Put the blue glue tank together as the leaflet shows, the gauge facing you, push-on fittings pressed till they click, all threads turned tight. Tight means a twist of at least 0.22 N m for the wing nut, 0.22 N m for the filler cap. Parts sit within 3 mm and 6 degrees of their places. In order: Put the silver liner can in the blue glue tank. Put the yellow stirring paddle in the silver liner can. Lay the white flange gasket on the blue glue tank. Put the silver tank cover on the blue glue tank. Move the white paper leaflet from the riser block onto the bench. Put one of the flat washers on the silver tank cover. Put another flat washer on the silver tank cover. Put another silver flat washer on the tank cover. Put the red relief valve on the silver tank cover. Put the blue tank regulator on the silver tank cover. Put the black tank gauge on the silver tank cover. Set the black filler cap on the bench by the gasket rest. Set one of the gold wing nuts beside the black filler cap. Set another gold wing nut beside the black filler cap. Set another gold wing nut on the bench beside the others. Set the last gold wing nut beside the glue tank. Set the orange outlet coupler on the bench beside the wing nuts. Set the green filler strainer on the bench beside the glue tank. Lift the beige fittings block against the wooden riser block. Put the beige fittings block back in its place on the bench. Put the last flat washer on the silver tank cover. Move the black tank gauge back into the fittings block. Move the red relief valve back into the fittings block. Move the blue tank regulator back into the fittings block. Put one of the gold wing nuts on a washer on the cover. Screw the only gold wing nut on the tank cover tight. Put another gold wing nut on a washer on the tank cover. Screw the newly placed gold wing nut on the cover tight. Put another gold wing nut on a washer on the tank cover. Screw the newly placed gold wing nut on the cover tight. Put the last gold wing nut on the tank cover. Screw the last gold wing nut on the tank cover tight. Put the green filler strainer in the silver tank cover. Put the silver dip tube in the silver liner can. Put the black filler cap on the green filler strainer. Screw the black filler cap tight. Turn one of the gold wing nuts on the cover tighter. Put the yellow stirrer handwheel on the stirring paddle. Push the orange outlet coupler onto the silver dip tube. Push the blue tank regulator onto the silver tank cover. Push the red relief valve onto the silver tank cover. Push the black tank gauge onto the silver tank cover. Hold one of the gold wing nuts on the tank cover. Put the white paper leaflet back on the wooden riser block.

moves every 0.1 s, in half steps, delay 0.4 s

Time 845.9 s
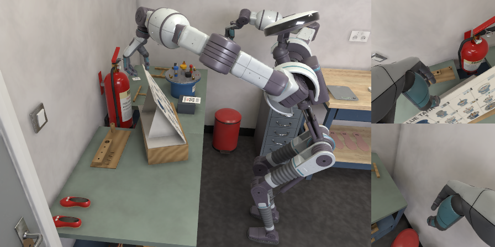C535 R592683810497600503460496592009t521537653i523579655m509554593e714640746 L450644582530595506593469520040t522472653i530411655m505412655e532590493

hold
hold
hold
hold
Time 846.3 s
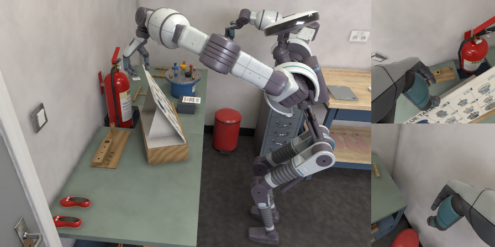C535 R592683810497600503460496592009t521537653i523579655m509554593e714640746 L450644582530595506593469520040t522472653i530411655m505412655e532590493

hold
hold
hold
hold
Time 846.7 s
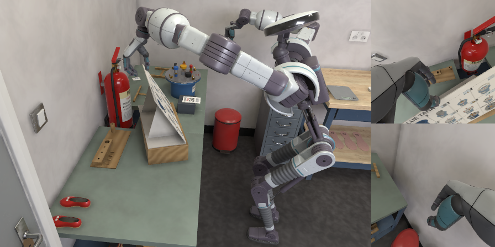C535 R592683810497600503460496592009t521537653i523579655m509554593e714640746 L450644582530595506593469520040t522472653i530411655m505412655e532590493

done
